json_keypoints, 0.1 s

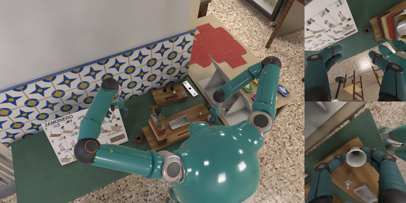R 295 -240 59, -3 0 -100, -87 49 3, 35, tips 0 -26 146, 12 25 147, -12 27 147. L 390 331 342, 0 0 -100, -49 -87 0, 66, tips 0 42 145, 12 -41 147, -12 -42 147. Base. Camera -244 409 1336, 53 -23 -82, -41 -91 -1
{"right": {"points": [298.5, -239.7, 179.4, 318.7, -253.5, 58.8, 270.7, -226.6, 60.2], "thumb": [0.0, -26.1, 145.6], "index": [11.5, 24.8, 146.5], "middle": [-11.5, 27.3, 146.5]}, "left": {"points": [390.8, 330.5, 462.2, 369.4, 293.1, 342.2, 411.3, 368.4, 342.2], "thumb": [0.0, 42.2, 145.4], "index": [11.5, -40.6, 146.6], "middle": [-11.5, -41.7, 146.6]}, "base": [0.0, 0.0, 0.000]}

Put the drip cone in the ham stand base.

{"right": {"points": [298.4, -239.6, 179.4, 322.4, -255.5, 58.7, 266.8, -224.4, 60.3], "thumb": [0.0, -31.1, 145.6], "index": [11.5, 30.8, 146.5], "middle": [-11.5, 32.3, 146.5]}, "left": {"points": [390.9, 330.6, 462.1, 369.4, 293.1, 342.1, 411.5, 368.6, 342.2], "thumb": [0.0, 42.4, 145.4], "index": [11.5, -40.9, 146.6], "middle": [-11.5, -41.5, 146.6]}}
